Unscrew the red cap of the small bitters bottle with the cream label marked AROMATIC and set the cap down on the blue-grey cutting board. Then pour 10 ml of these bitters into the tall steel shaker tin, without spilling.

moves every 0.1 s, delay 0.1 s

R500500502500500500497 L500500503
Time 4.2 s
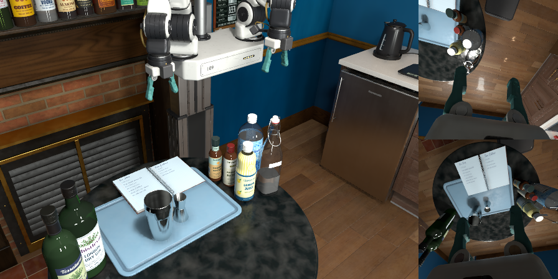C533 R462613492500600500579500562072e465522562 L549602520500600500579500562072e565539597

R507500499500505500500 L497505501498497502500
R515502500500511500492 L488513504495491505500
R526504503500520500500 L477522508491484510500e510498510
R536505503500529500490 L467531510487477514500e516500512
R543505502500535500500 L462536511486473518500e519503511
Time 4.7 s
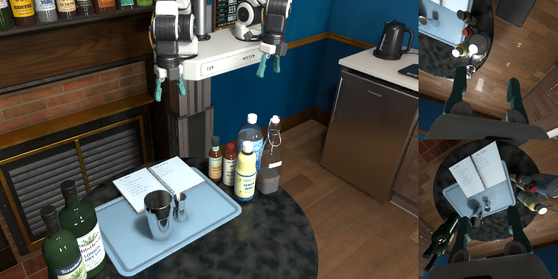C533 R468614492500600500588500548064e467522561 L544607520494600493570509570072e567538599

R547506500499537500494 L459538511486472522500e514504507
R548507500499538500500 L458538511487473524500
R548507501500538499494 L457538511489474526500
R547506501500538499500 L457537512491475528500
R546507500499538499496 L457537512492476529500
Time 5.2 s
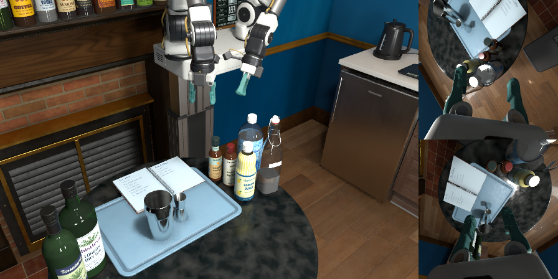C533 R494618492500600500598500478046e473524557 L521629525467585460514547587072e569537602

R543511501499538499500 L457536510493477531500
R536517504500538499500 L458533506494479532497
R528525508500538500500 L458532502496481533500
R521533511499538500497 L457531497497483534500
R511540514499537500500 L456527493497485534500
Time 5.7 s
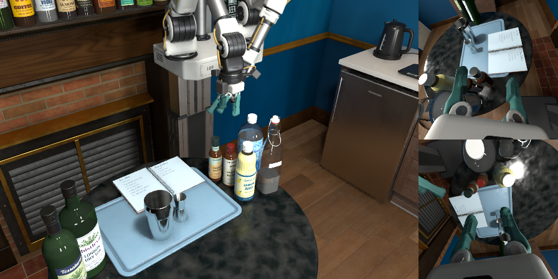C533 R514628493499600500561501421039e483528551 L498647526446555436454544577069e558548585

R503547516499537499500 L454525490498487536500e515589475
R499546517500534499500 L457521489499490534500e518595488
R499541516500531499500 L464518489499493530500e515592502
R499532513499524500500 L473514492499495524500e507575509
R498522509499516500500 L482510496499497517500e503554512
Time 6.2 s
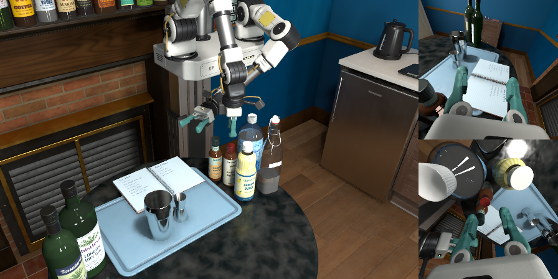C533 R516649500500600501509501400039e493535545 L478658520438522425425512565069e564592574

R498512506500509500500 L489506499500499510500e501533509
hold
hold
hold
hold
hold
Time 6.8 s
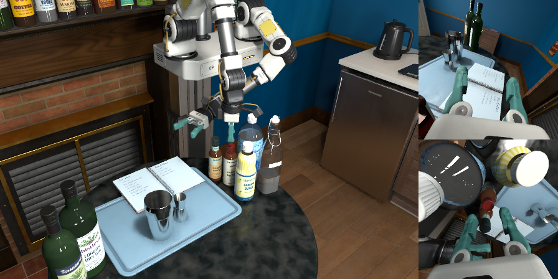C533 R515655502500600500493500400039e495538543 L473661519437512423423500563069e564607578

hold
R500499503 L499498502
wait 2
R499501502
R500507502
R501514502
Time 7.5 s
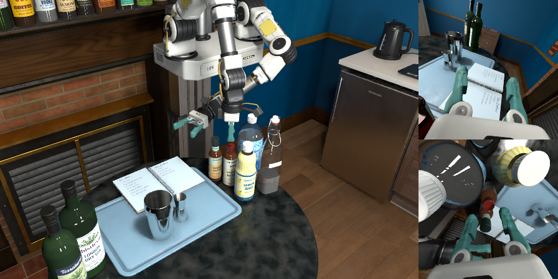C533 R515655502500600500493500400039e495538543 L473661519437512423423500563069e564606578

R501519501
R501521501
R501518502499501500500
R500514502
R500508502
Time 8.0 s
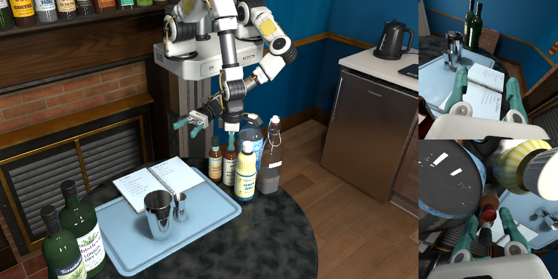C533 R516665502500600500493500400039e499544539 L473661519437512423423500563069e564606578

hold
hold
R499499502500500500461
hold
R500499501
R500499501
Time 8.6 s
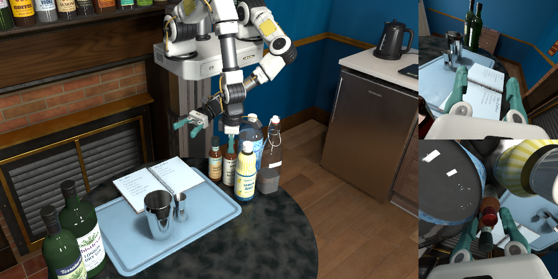C533 R516667502500600500492500400039e499546538 L473661519437512423423500563069e564606578

hold
hold
hold
hold
R500488501
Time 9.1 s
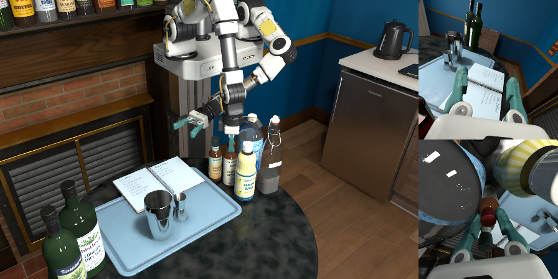C533 R516667502500600500492500400025e499546538 L473661519437512423423500563069e564606578

R498477499
R492472488500505500500
R484473476500511500500
R473475468500516500500
R463479470500518500500
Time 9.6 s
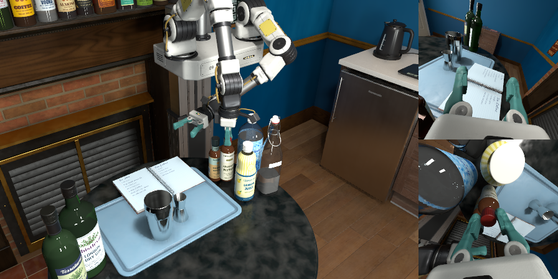C533 R511655495500600500482500402025e495540541 L473661519437512423423500563069e564606578

R454480482499518500500e479494496
R448480496499518500500e477489501
R444479505500518500500e478487506 L499499503
R445480510500519500500e480487508
R449481520500521501500e482485514
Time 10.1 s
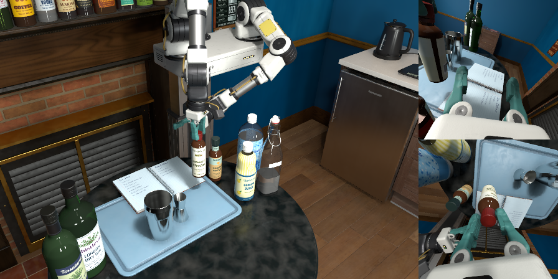C533 R489646489501600499454500411025e484534542 L473661519437512423423500563069e564606578

R454482531501523501500e485484520
R464485537501523500500
R475489538500521500500
R484492530500516501500
R490495521501511501500
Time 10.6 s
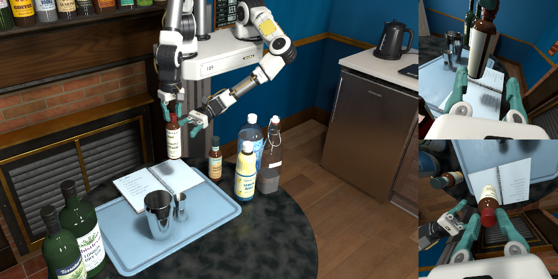C533 R467638504500600499422500438025e475525553 L473661519437512423423500564069e564606578

R495497511
R499499505
R500499502500500500500
hold
R500499502 L499499500
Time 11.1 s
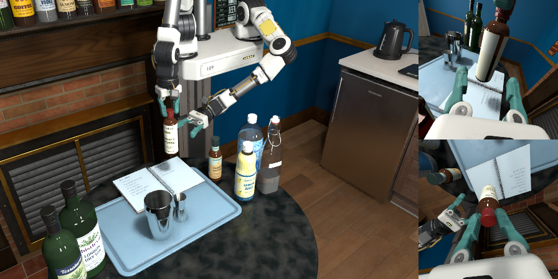C533 R465637508500600500417500444025e474523557 L473661519437512423423500563069e564606578

L492500492499500501500e497512503
L485502483e489517502
L480503477e479513498
L478503474e473508495
L481502478
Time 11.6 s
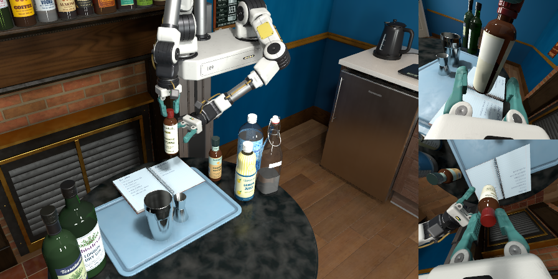C533 R465637508500600500417500444025e474523557 L466662510437511423423500564069e559611577

L486501485
L493500493
hold
L500499501
L500499502500500500460
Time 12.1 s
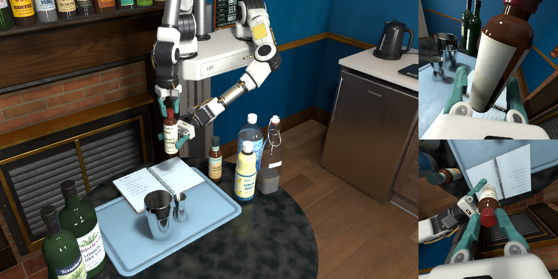C533 R465637508500600500417500444025e474523557 L461663504437511423423500564069e550613576

L500499502500500500460
L500499502500500500460
hold
L500499502500500500460
L501499502500500500490
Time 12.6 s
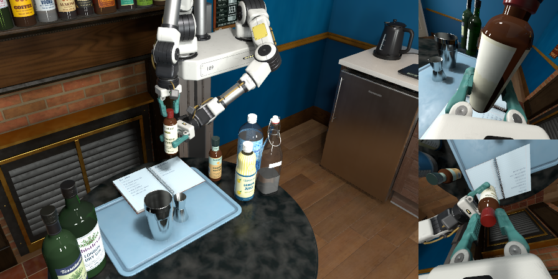C533 R465637508500600500417500444025e474523557 L461663504437511423423500564043e550613576

L501499502499500500490
L500499502499499500490
L500499502
L500499502500500500500
hold
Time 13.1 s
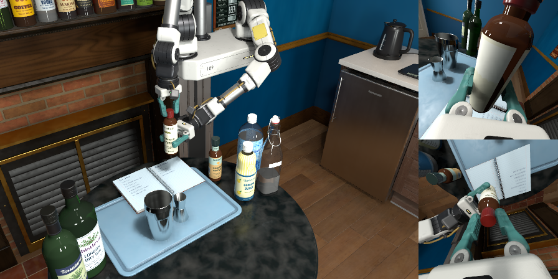C533 R465637508500600500418500443025e474523557 L461663504437511423423500563043e550613576

hold
hold
hold
hold
hold
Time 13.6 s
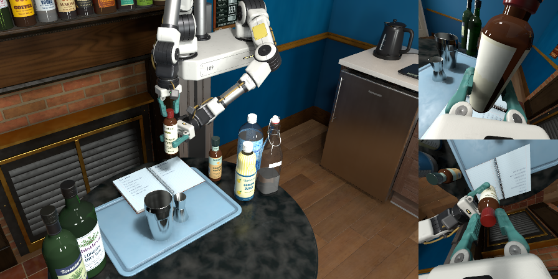C533 R465637508500600500418500443025e474523557 L461663504437511423423500563043e550613576

hold
R500498502500489500500
R500498502500475500500
R500498502500460500500 L500499503
R500498502500449500500
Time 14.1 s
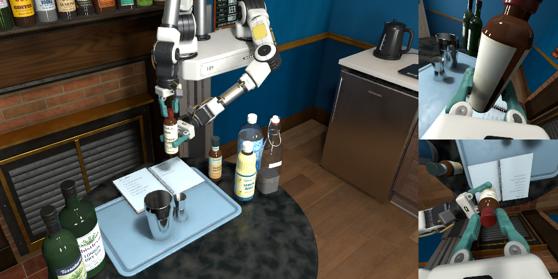C533 R465637508500600500433500426025e473523557 L461663504438511422422500563043e550613576

R500498502500444500500
R500498502500443500500
R500498501500443500500
R500498501500443500500
R500498501499443499500
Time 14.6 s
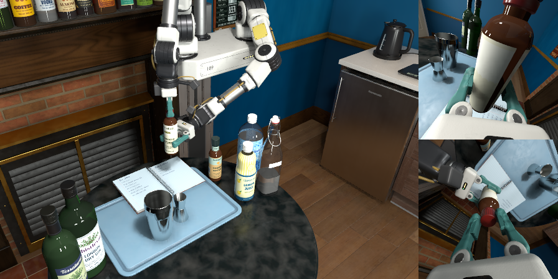C533 R465637508499600500527501404025e470523558 L461663504437511423423500563043e550613576

R500498502499444499500
R500498502500443500500
R500498501500443500500
R501498501500444499500
R501498501499443499500
